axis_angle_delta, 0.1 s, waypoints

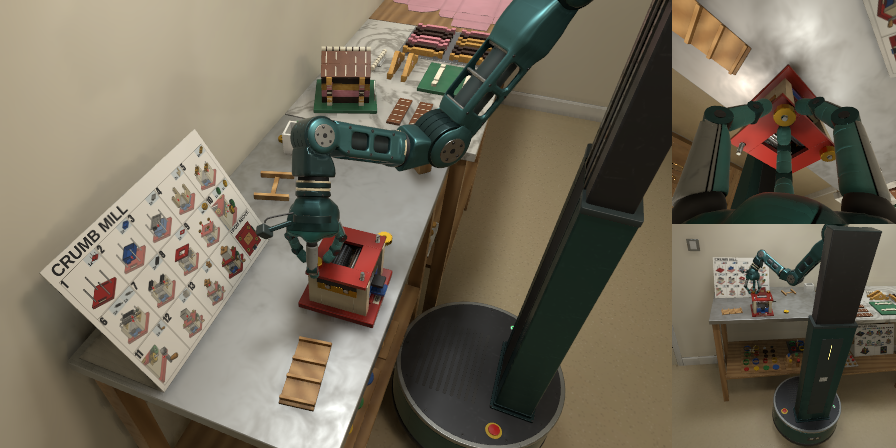R 375 391 993, 0 0 -100, 34 -94 0, 33, tips 0 -25 153, 21 12 153, -21 12 152. Base. Camera 89 965 1700, 28 -67 -69, -92 -39 0

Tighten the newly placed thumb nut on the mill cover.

position: 0.0 0.0 0.0; rotation: 0.01 0.02 1.00 7.5; gripper: 3.3; thumb: 0.0 0.1 0.0; index: 0.0 0.0 -0.1; middle: 0.0 0.0 -0.1
